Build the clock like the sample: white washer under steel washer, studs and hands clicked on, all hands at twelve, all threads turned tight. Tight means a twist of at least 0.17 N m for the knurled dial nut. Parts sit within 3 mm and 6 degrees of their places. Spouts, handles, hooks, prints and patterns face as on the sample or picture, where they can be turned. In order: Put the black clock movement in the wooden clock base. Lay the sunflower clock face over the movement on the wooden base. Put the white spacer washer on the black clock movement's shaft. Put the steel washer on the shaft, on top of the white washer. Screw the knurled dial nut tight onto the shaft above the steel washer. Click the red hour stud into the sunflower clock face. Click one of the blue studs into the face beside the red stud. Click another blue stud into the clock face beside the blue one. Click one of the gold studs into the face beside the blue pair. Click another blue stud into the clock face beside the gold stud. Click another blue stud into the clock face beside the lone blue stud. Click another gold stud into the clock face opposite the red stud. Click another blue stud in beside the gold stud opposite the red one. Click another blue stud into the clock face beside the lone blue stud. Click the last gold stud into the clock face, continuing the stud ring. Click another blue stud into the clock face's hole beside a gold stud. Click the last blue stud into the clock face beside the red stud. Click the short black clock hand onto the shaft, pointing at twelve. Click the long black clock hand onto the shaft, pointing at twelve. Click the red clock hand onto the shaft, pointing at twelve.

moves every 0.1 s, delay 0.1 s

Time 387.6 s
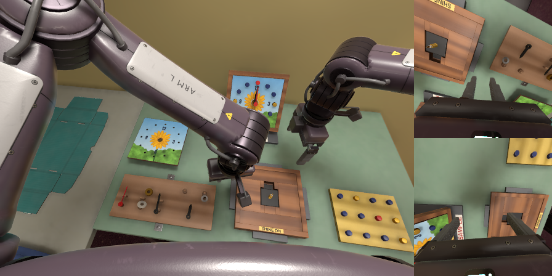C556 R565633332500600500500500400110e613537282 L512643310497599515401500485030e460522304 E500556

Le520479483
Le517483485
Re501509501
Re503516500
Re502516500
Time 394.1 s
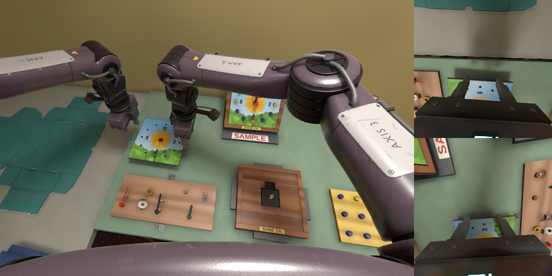C556 R483648347500600500483500401060e543555311 L432648358499600500519500598060e399548299 E500556

R501508499e495502498
hold
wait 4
R502499499
hold
hold
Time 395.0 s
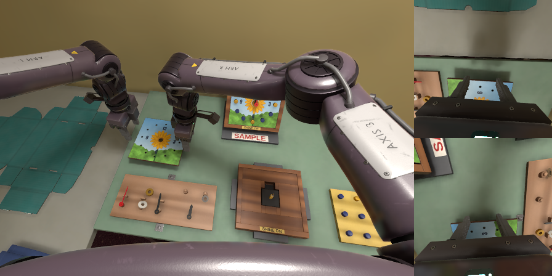C556 R483650347500600500483500401060e543556311 L432649358499600500519500598060e400548299 E500556

hold
R501501498 L498503496500499499500
R500502498500501500500e495499498 L496507494500499498500
R500503498e495498498 L497508495
R501504499e496499498 L499506498
R501506499e494502498 L501506499
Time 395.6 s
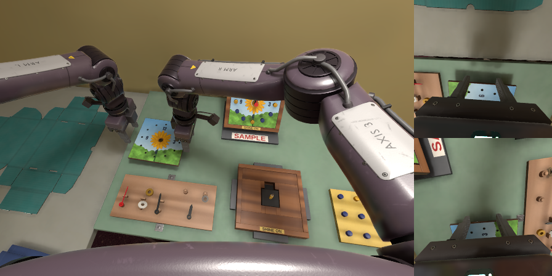C556 R483651347500600500482500402060e542555311 L431651356501600500518500598060e398549297 E500556

R501507499 L503506499
R500506498 L503506499
R498504499 L503503499
R497501499 L504500498
R496500499 L506499498
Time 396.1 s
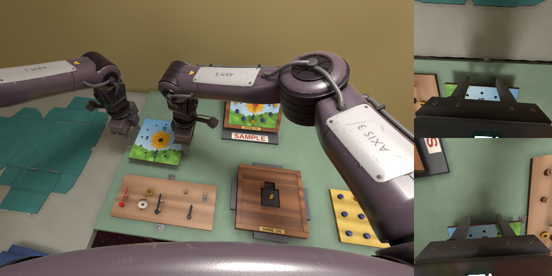C556 R482655347500600500482500402060e539557310 L432655356500600500518500598060e399551298 E500556

R495499500 L507499498
R494499500 L508499497
hold
L509499498
hold
